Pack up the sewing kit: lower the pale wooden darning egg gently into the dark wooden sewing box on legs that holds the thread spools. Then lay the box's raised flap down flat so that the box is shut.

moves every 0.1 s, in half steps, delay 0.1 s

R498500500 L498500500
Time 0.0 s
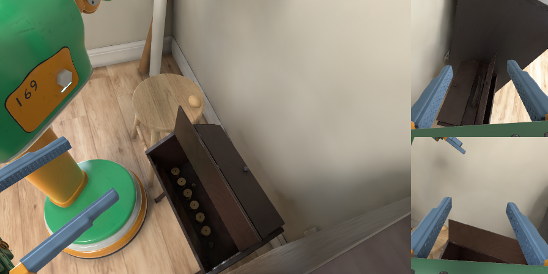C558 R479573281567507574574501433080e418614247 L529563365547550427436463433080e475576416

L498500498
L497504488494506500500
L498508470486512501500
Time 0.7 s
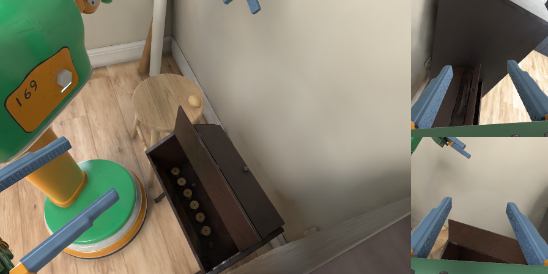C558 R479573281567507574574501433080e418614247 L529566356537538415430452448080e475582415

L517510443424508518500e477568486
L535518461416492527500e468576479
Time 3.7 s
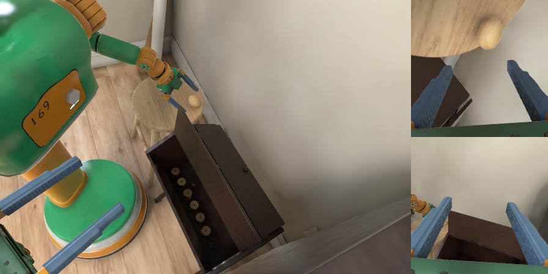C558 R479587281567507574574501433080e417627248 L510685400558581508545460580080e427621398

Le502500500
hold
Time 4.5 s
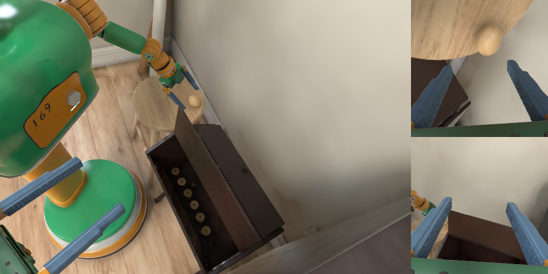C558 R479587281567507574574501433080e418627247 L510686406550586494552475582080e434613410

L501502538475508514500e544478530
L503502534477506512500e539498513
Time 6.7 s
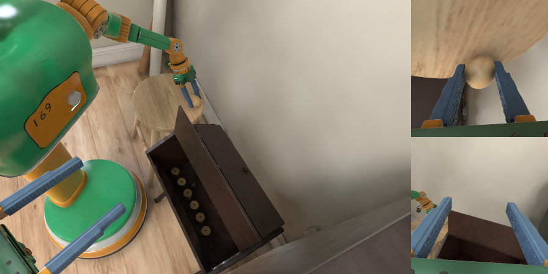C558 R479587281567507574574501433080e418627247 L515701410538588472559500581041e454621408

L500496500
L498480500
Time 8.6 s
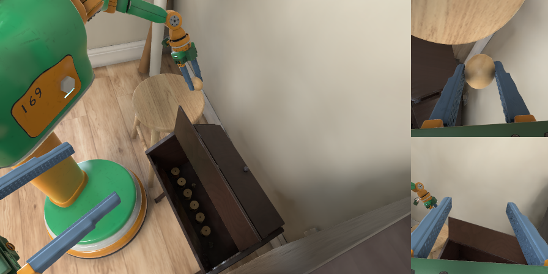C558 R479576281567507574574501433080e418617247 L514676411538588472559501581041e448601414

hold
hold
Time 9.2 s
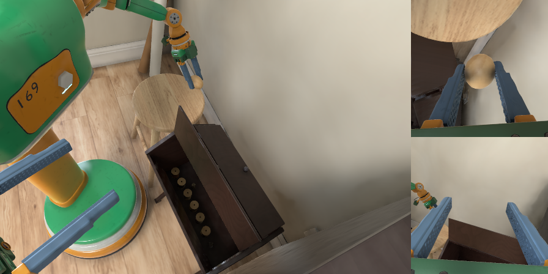C558 R479575281567507574574501433080e417615247 L514675411538588471559501581041e448600414

L471500415493522513500
L460498402490526519500
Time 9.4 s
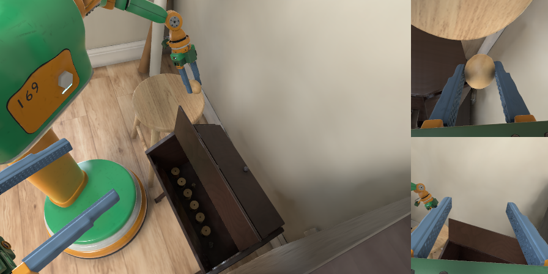C558 R479575281567507574574501433080e417615247 L512675404533589468564504577041e448600414

L446494395490530521500
L438490397492530521500
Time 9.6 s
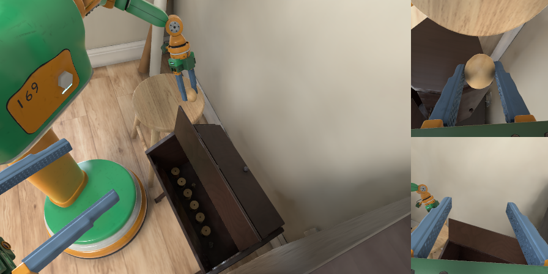C558 R479575281567507574574501433080e417615247 L508675394523590463570511570041e448599415

L432486400492528519500
L429484404495528518500
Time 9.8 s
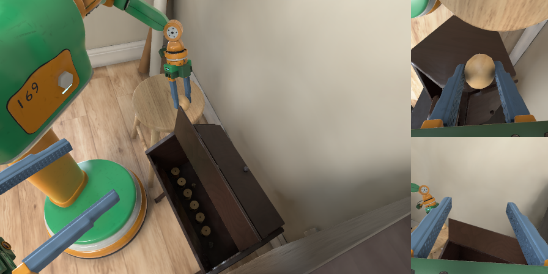C558 R479575281567507574574501433080e417615247 L501674383513591460576517563041e448598415

L429484406495528514500
L431486404493528509500
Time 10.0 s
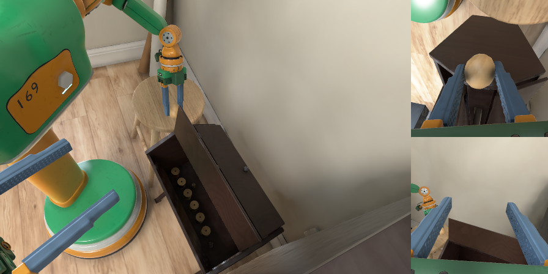C558 R479575281567507574574501433080e417615247 L494672374504591458580522555041e449597416

L438490401494526504500
L448498400496524498500
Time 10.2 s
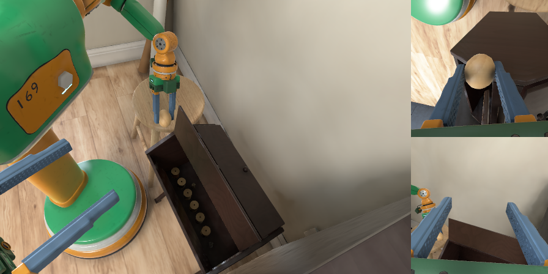C558 R479575281567507574574501433080e417615247 L488671364498590457585525547041e449597416

L464510397497520488500
L484520398498514480500
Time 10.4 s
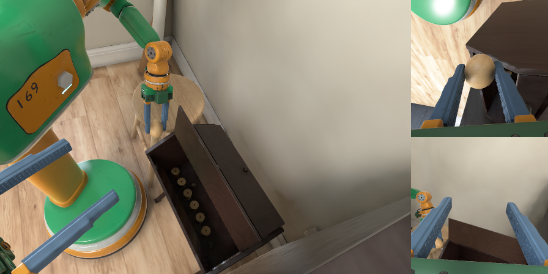C558 R479575281567507574574501433080e417615247 L483671354496590457589523540041e451600414

L509524408500504472500
L531526418505498466500
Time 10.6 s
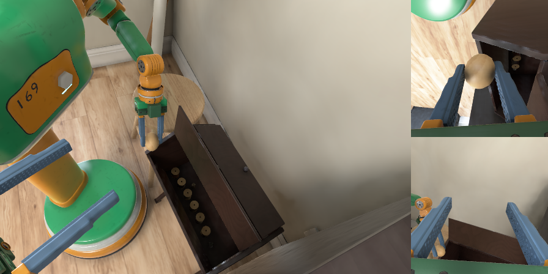C558 R479575281567507574574501433080e417615247 L482674344502590457592516536041e451607410

L544524427507494464500
L547518436509494465500
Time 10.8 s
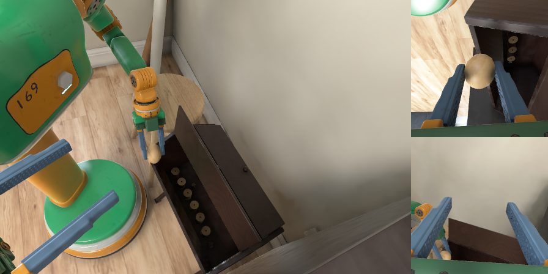C558 R479575281567507574574501433080e417615247 L486677336513590459593504537041e449614402

L549508440509494465500
L549500442509494465500
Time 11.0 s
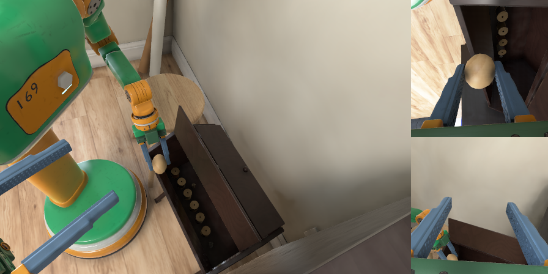C558 R479575281567507574574501433080e417615247 L491679329525589462592491539041e447620394

L551490440509494465500
L549482440507494464500
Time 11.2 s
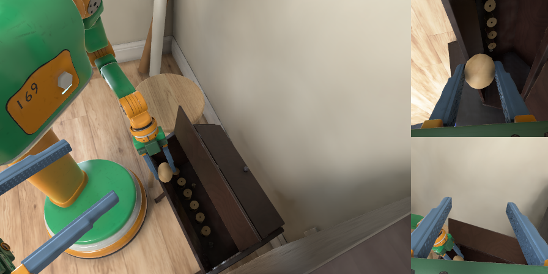C558 R479575281567507574574501433080e417615247 L496679323537587466589478540041e446623387

L542478447507494468500
L534476453506496472500
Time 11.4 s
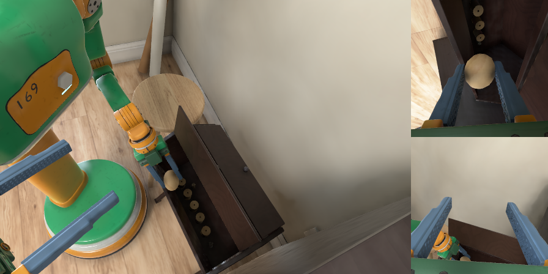C558 R479575280567507574574501433080e417615247 L502676315550582470584464542041e445626375

L525478464504498478500
L518482475501498484500
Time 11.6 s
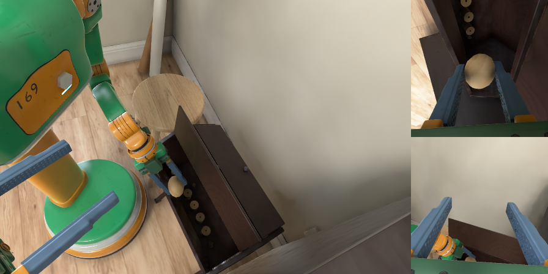C558 R479575280567507574574501433080e417615247 L505674311556578472580457541041e445627371

L509490489
L502496496
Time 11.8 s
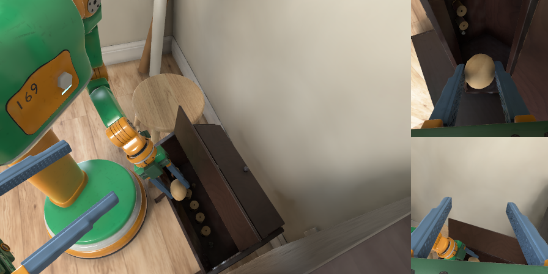C558 R479575280567507574574501433080e417615247 L506673309559576473578454542041e445627369

hold
hold
hold
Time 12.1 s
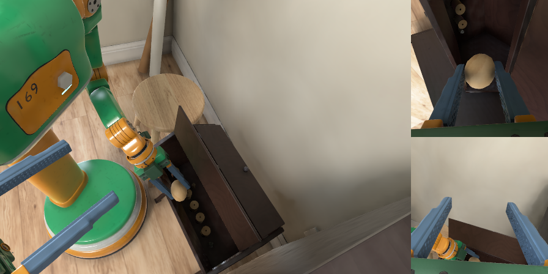C558 R479575280567506574574501433080e417615247 L506673309559576473578454542041e445627369

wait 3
L509520513498500498500
L518542526
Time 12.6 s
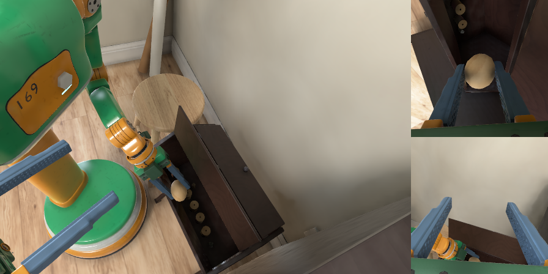C558 R479575280567506574574501433080e417615247 L506673309559576473578454542041e445627369

L524558532
L526562532502496500500
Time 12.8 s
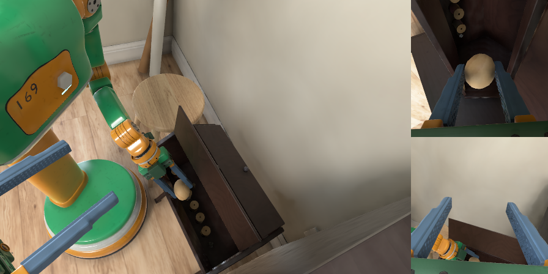C558 R479575280567506574574501433080e417615247 L509679312560575472578454542041e446627371

L526564532508492505500
L524562530511492507500
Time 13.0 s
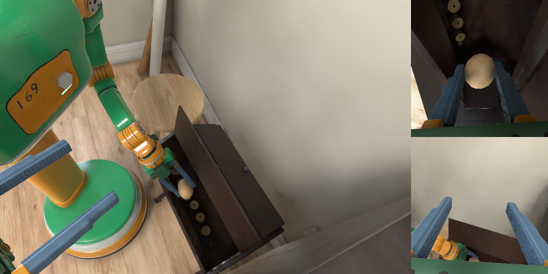C558 R479575281567507574574501433080e417615247 L512686315560575474577453543041e448627372

L520552524513492507500
L513538517511494507500
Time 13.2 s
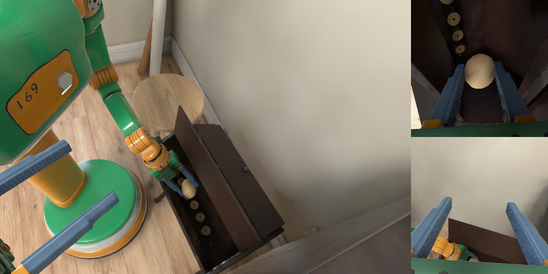C558 R479575280567507574574501433080e417615247 L515693319559579480577453543041e452627368

L505520510506496504500
L500506504502498502500
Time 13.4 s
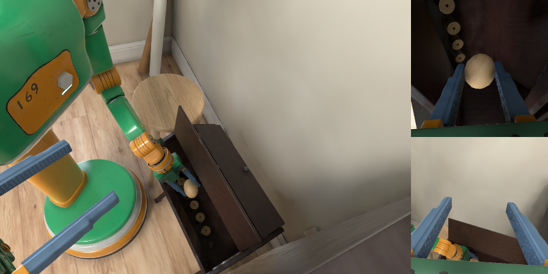C558 R479575280567507574574501433080e417615247 L515696320557580483577453543041e453627367

hold
hold
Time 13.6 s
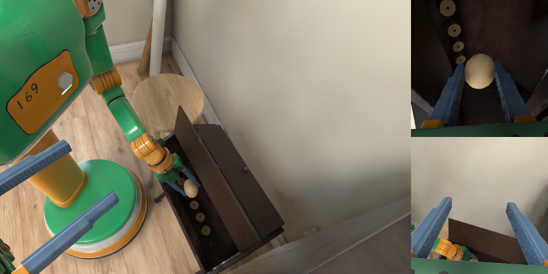C558 R479575280567507574574501433080e417615247 L515696320557580484577454543041e453627366

hold
R500502502 L500498502
R500506502e500508500 Le498508504
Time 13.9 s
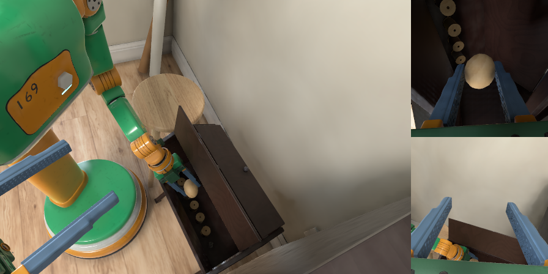C558 R479575280567506574574501433080e417615247 L515696320557580484577454543041e453627366

R498512502e500514498 Le498514506
R498516502e500518498 Le496520506
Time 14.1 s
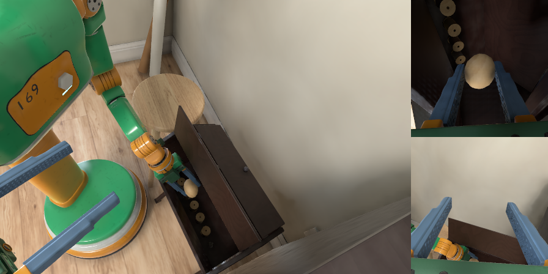C558 R479576280567506574574501433080e417617247 L515696320557581484577454543041e453629367

R498522502e500522500 Le496522506
R500526502e500528500 Le495528508
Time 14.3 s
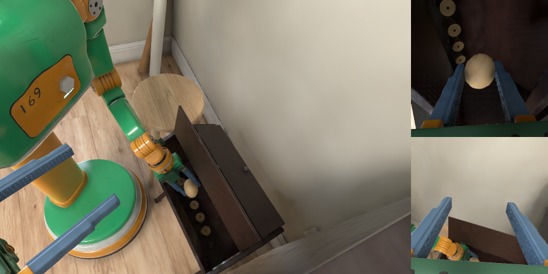C558 R479578280567506574574501433080e417618247 L515696320557580484577454543041e452630367

R500530502e500532500 Le495532508
R500534502e500536498 L500498502e495536508
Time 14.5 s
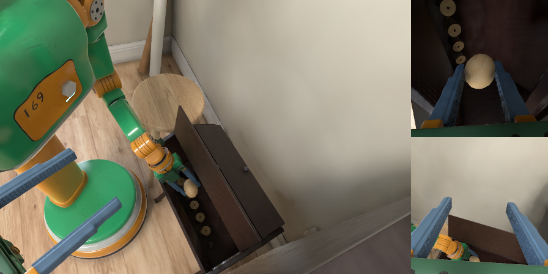C558 R479581280567506574574501433080e417621247 L515696320557581484578454543041e452633368

R498538502e500538500 Le495538508
R498540504e500540500 Le498540506
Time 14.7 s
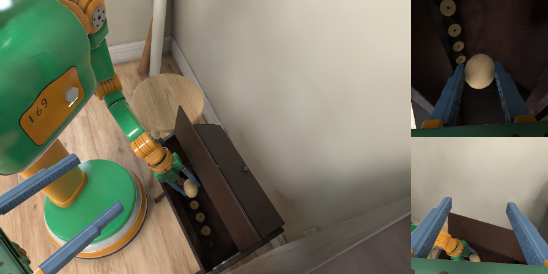C558 R479585280567506574574501433080e417624247 L515695320557581484578454543041e451636369

R498542504e500542500 Le498542504
R500544502e500544500 Le498544502
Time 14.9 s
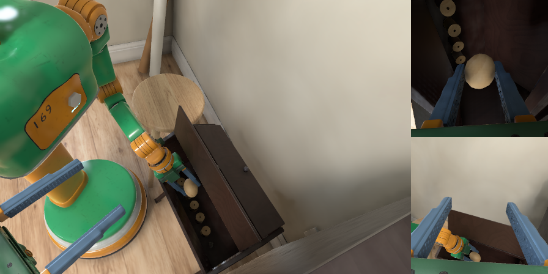C558 R479589281567506574574501433080e417628247 L515695320557581484578454543041e451640370

R500546502e500544502 Le500544500
R498546502e500544502 L500500500e500542500
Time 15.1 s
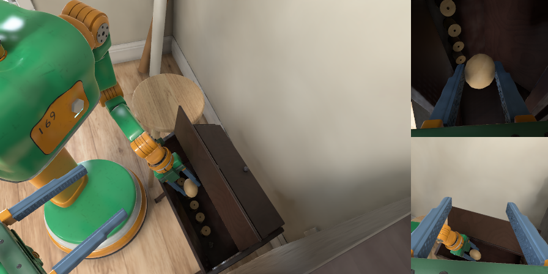C558 R479594280567506574574501433080e417633247 L515695320557581484578454543041e451645370

R498546502e498544502 Le502542498
R498544502e500544500 Le502542496
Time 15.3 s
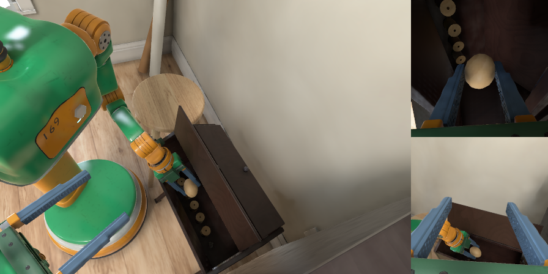C558 R479599281567506574574501433080e417638248 L515695320557581484578454543041e451649370

R500542502e500542500 L500500502e502544496
R500540502e500542498 L500500502500500498500e504544494
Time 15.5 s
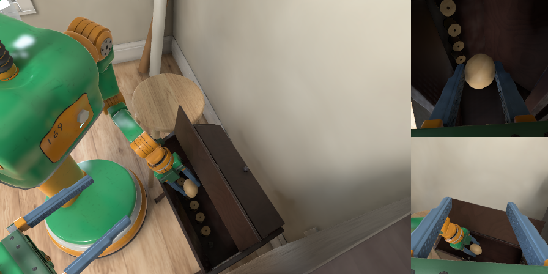C558 R479603280567506574574501433080e417642248 L516695320557581484577454543041e451654370

R500538502e502540496 Le507544493
R498534502e502536494 Le507542489
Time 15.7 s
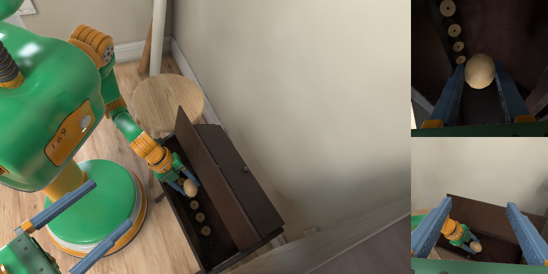C558 R479608281567506574574501433080e417647248 L515695320557580484577453543041e452658369

R498530502e500532496 L500502500e507536489
R498526502e500526498 L498502500500500500500e507528493
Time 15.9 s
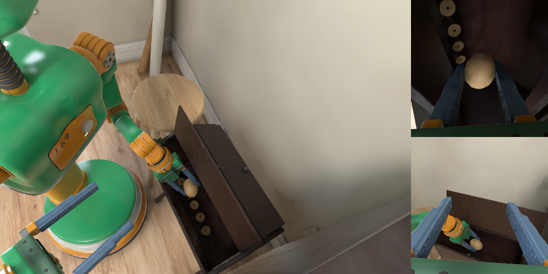C558 R479611281567506574574501433080e417651247 L516695320557580484577453543041e452663368

R500522502e500522500 Le506522494
R500516502e500518500 Le504518494
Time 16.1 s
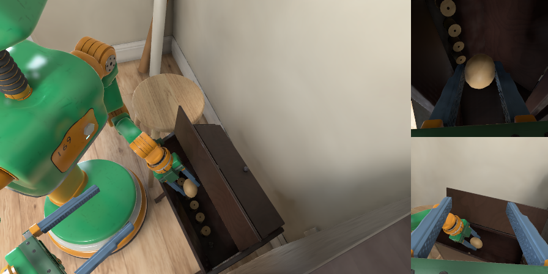C558 R479614281567506574574501433080e417654247 L515696320557580484577453543041e453666367

R500512502e500512500 L500502502
R498508502e500508500 L500502502
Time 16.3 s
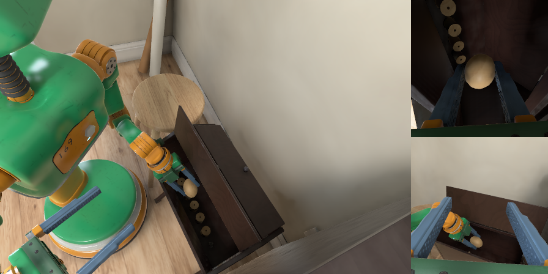C558 R479615281567506574574501433080e418656247 L515696320557580484577454543041e454668367

hold
hold
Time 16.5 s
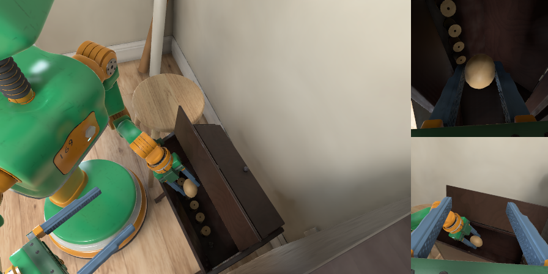C558 R479616281567506574574501433080e418656247 L515696320557580484577454543041e454669366

hold
R500500502 L509524509506496504500
L519548518513492507500
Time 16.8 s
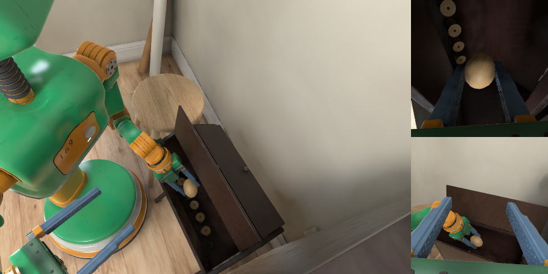C558 R479616281567507574574501433080e418656247 L515696320557580484577453543041e454669366

L526564522519490510500
L528570526521488512500
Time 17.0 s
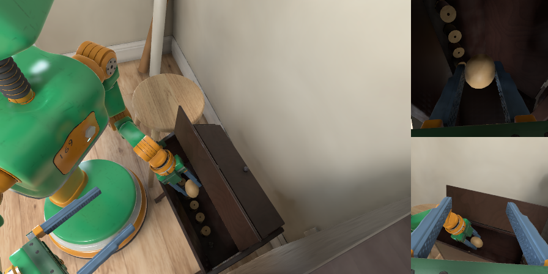C558 R479616281567507574574501433080e418656247 L518700321556582489577454543041e455669365

L528572526519488514500
L528572526519488512500
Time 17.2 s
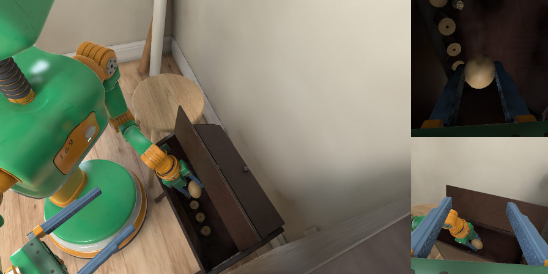C558 R479616281567507574574501433080e418656247 L520708324552585498577453543041e458668363

L526566522515490509500
L525558518511492507500
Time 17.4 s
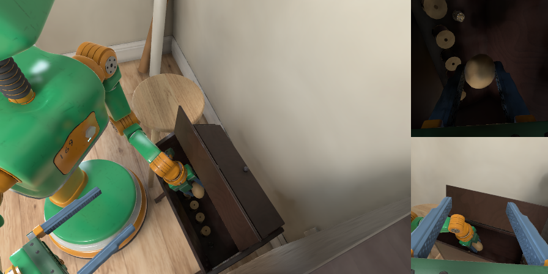C558 R479616281567507574574501433080e418656247 L523715326548587507578454542041e462668360

L523554516508494505500
L523550514
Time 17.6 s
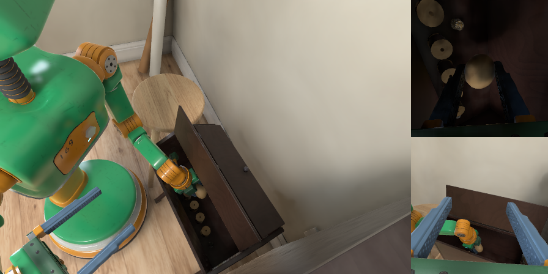C558 R479616281567507574574501433080e418656247 L527723329545588514578454543041e466666357

L521542510502498502500
L517536507
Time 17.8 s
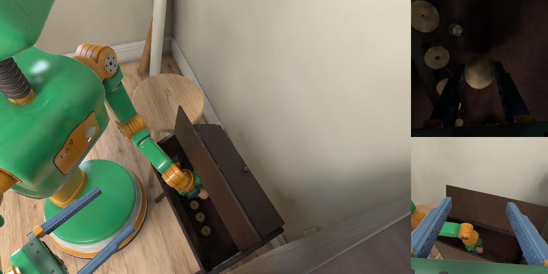C558 R479616280567507574574501433080e418656247 L529727330545588515578454543041e467666357

L510522505
hold
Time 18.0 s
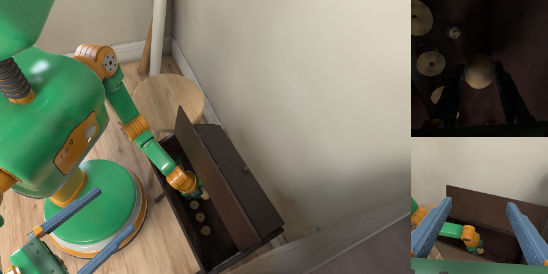C558 R479616281567507574574501433080e418656247 L531732331544589516578454543041e470664355

hold
hold
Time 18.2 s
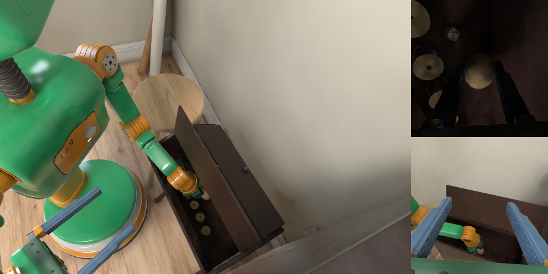C558 R479616281567507574574501433080e418656247 L531732331544589516578454543041e470664355

hold
L502504502
L504506502
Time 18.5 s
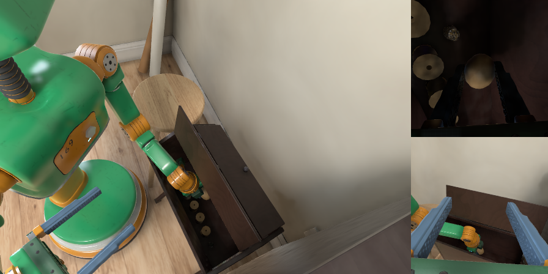C558 R479616281567507574574501433080e418656247 L531732331544589516578454543041e470664355

L504508500
L504508502
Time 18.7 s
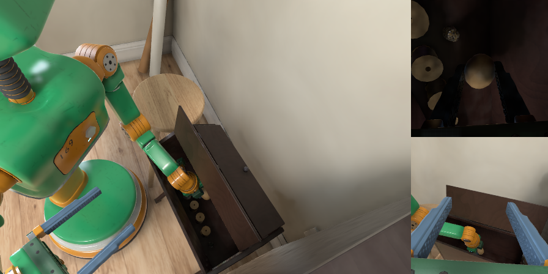C558 R479616281567506574574501433080e418656247 L531733331544588516578454543041e471664355

L504510502
L504510502
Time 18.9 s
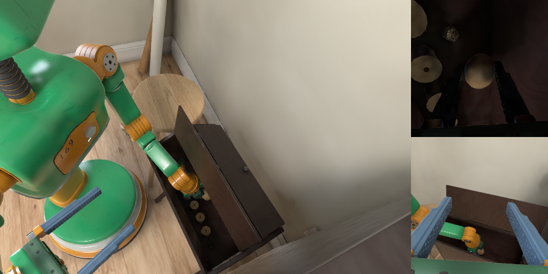C558 R479616281567507574574501433080e418656247 L532734331544588516578454543041e471664355

L504508502
L504508502
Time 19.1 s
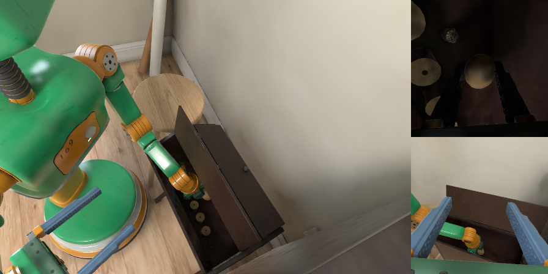C558 R479616281567507574574501433080e418656247 L532735331544588516578454543041e472664354

L504508502
L504508502
